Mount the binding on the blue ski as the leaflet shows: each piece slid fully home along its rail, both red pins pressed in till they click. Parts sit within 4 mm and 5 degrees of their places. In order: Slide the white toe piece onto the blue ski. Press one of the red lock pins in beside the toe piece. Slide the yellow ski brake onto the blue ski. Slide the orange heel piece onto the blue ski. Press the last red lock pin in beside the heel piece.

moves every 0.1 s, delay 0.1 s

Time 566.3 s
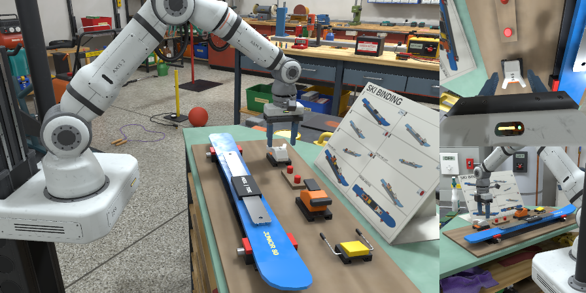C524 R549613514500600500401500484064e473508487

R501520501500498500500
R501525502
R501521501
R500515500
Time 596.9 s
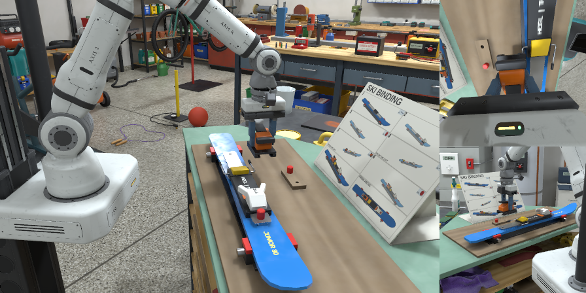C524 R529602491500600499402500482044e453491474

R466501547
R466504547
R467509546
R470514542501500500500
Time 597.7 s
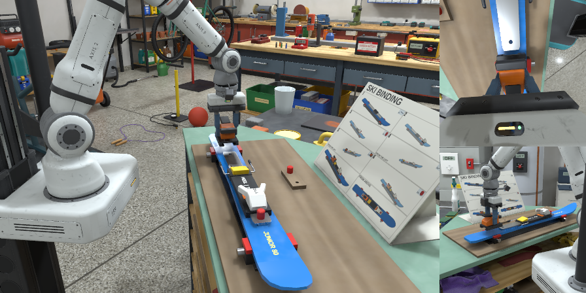C524 R507609523500600500402500482044e445490486

R500500500
hold
hold
hold
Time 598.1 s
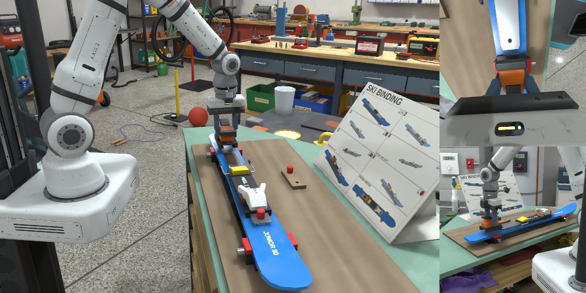C524 R506610523500600500402500482044e446490487

hold
R500505500
R500510500
R500511499
R500507498
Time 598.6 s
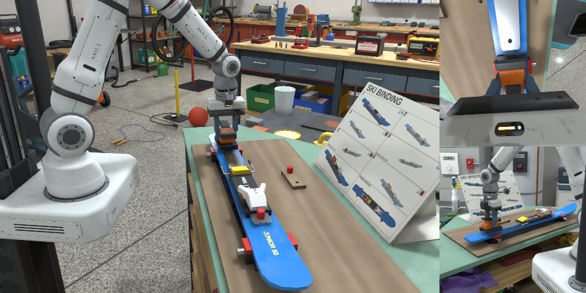C524 R506612523500600500402500482044e447491488

R500504497
R501501496
R502501493
R502500488
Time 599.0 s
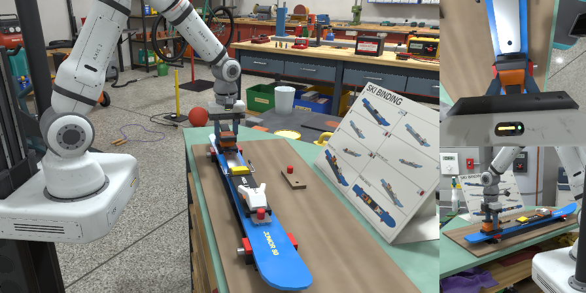C524 R507614522500600500402500482044e448491488

R503500483
R504500478
R506500467
R508500457
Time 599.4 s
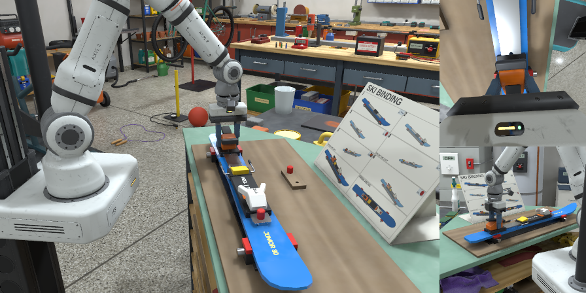C524 R508614516500600500402500482044e448491485

R509500451
R509500453
R507500465
R504500478
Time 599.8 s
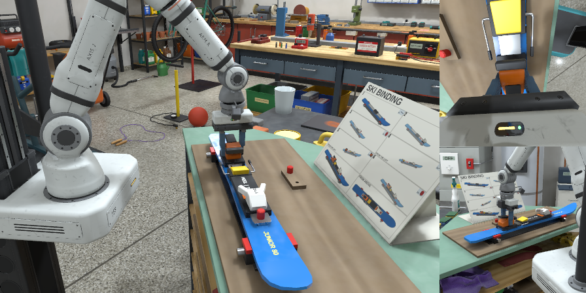C524 R511614497500600500402500482044e448489477

R502500488
R501500492
hold
hold
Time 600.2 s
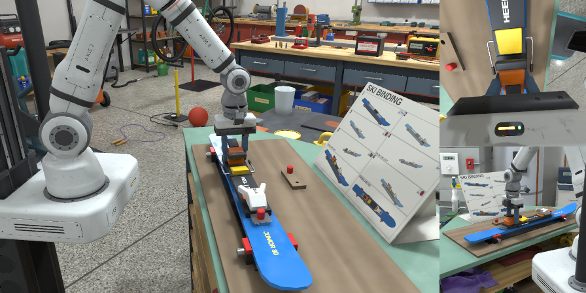C524 R512614491500600500402500482044e448489475

R501500498499500500513
R501500499
hold
hold
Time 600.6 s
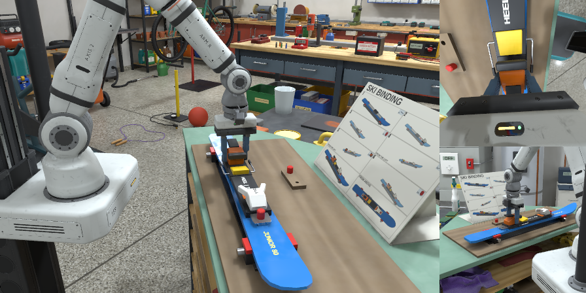C524 R512614490499600500402499482053e449489474

hold
hold
hold
R499488500
R499474500
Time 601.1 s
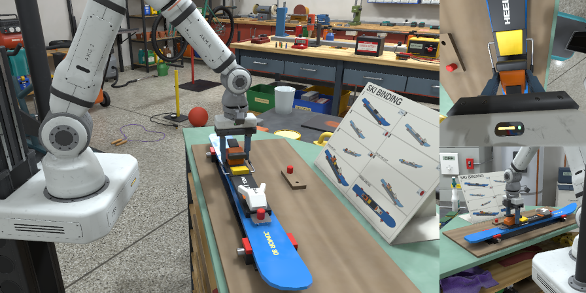C524 R512614490500600499402500482057e449489475

R501458500
R506452500500500500481
R524464502
R543484504
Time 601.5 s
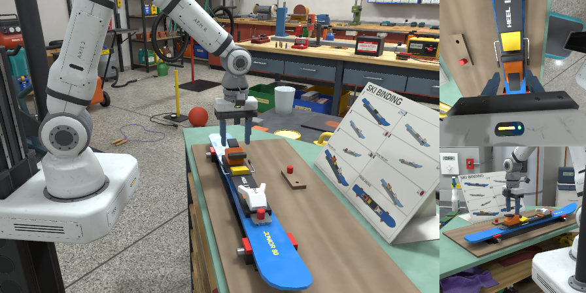C524 R513600490500600499402500482057e440486472

R554505505
R555516505
R552522504
R550527504
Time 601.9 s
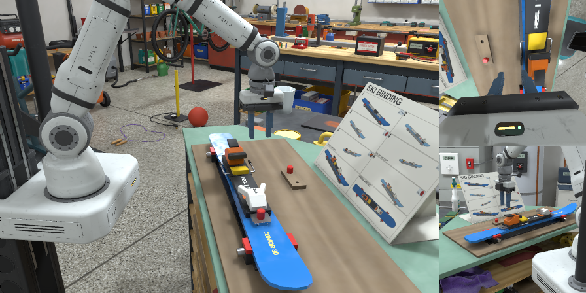C524 R532598492499600499402499482038e454492475

R546534503
R538537503
R523533502
R511524501
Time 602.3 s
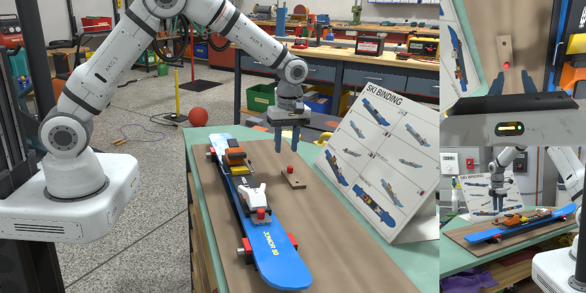C524 R551611493499600499402499482038e472505477

R502513500
R500505500
R500502500
hold
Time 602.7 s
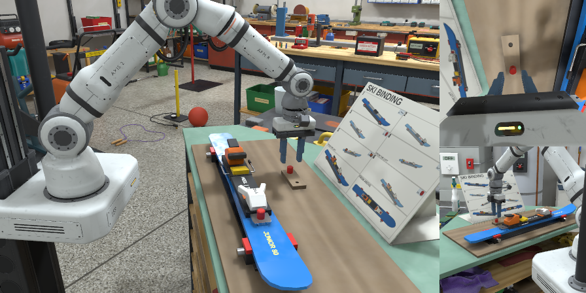C524 R554617493499600499402499482038e476509478

hold
hold
R499509500
R499518501
R500521501
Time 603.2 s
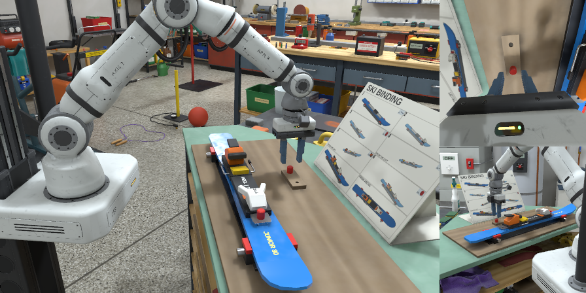C524 R554619493500600499402500482038e477509478

R501515500500500500462
R500508500
R500503500
hold
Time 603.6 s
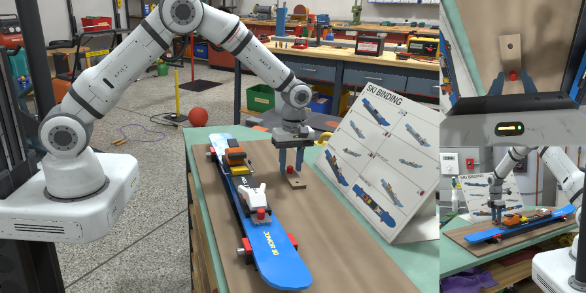C524 R554625493499600499402499482036e479512479

hold
hold
hold
hold
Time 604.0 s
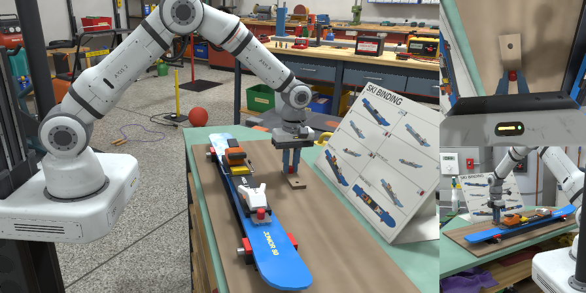C524 R554626494500600499402499482017e480512479

R500489500
R498477500
R491464502
R481458505
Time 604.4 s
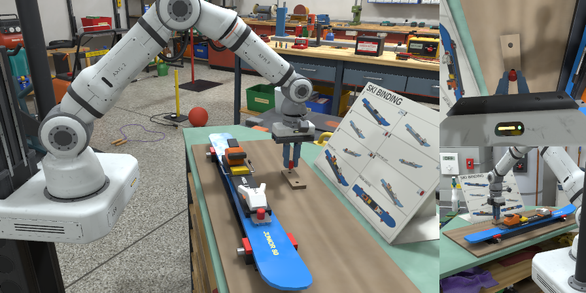C524 R553620494500600499402500482017e478510478

R471458509
R463463511500500500500
R459468512
R456471512
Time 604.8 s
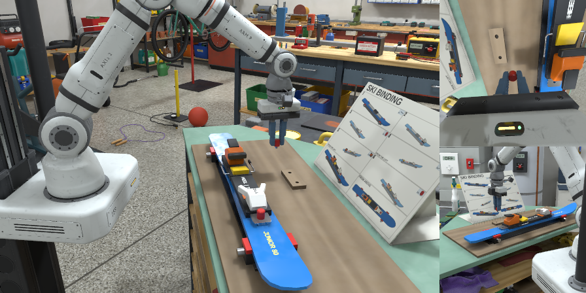C524 R541604497501600499402500482017e465499478

R454476513
R452481514
R451492514
R453504513
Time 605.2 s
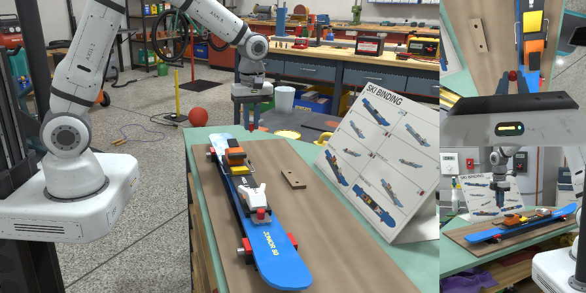C524 R522594503501600499402501482017e447489477

R465522510
R480535506
R493534503
R498523501
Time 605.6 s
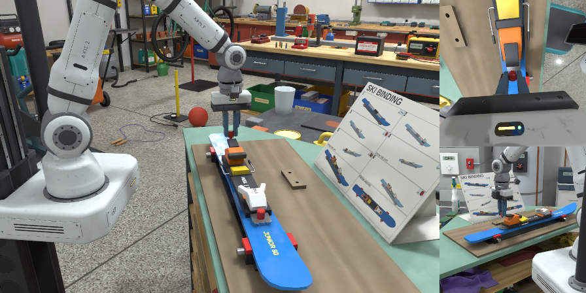C524 R510604507500600499402500482017e441487478

R499511500
R500504500
hold
R500500500
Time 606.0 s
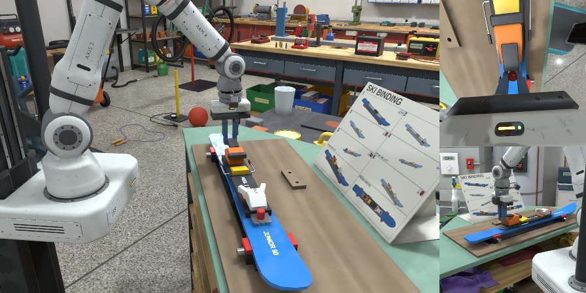C524 R509609507500600499402500482017e444488480

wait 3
R500505499
R500510498
R500512499
R500510500
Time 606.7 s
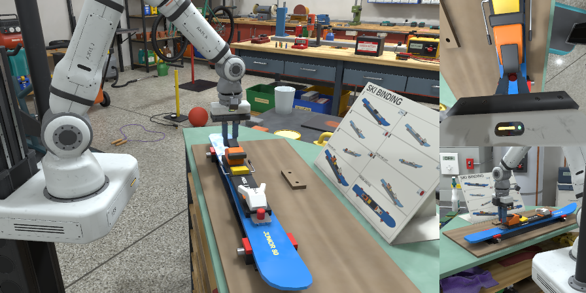C524 R509611506500600499402500482017e446489480

R499508500
R499507500
R500507500
R500508500
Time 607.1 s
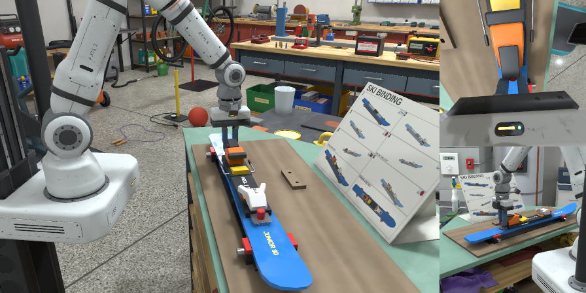C524 R509614506500600499402500482017e448490481

R500510500
R500511500
R500510500
hold
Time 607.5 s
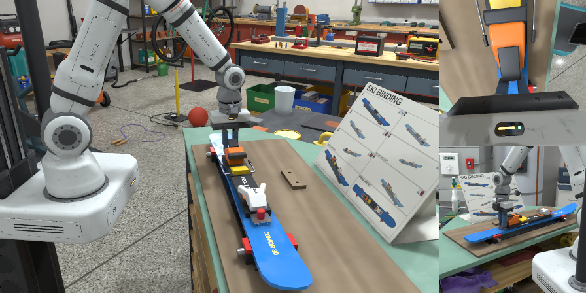C524 R509616506500600499402500482017e449491482

hold
R499503500
R499499500
hold
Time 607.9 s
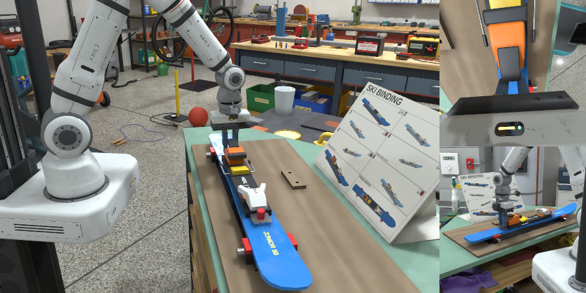C524 R509616506500600499402500482017e449491482

hold
R500499500500500500512
R500500500
hold
hold
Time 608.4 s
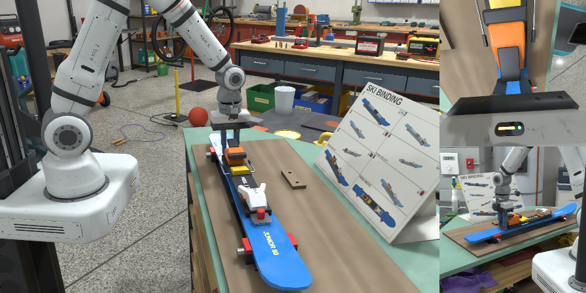C524 R509616506500600499402500482028e449491482

hold
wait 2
R500488500501500500537
R499474500
R498457501500500500500
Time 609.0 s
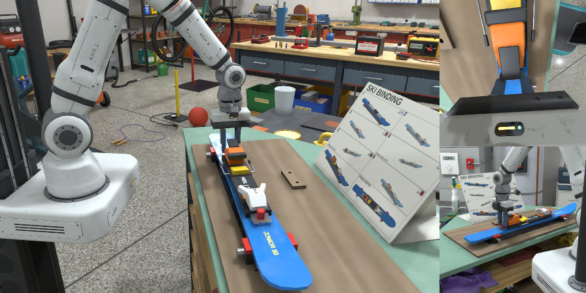C524 R510613506500600500402500482034e448490481

R496449503
R491447507
R487451511
R486464511
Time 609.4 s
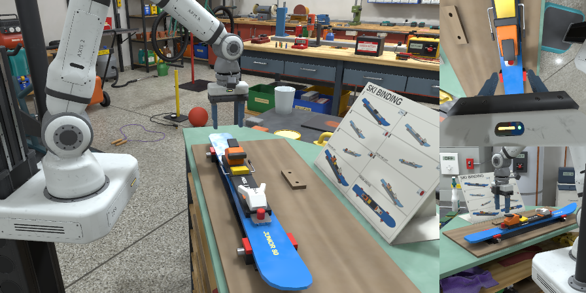C524 R507593508500600500402500482066e436485477

R489479510
R494491505
hold
hold
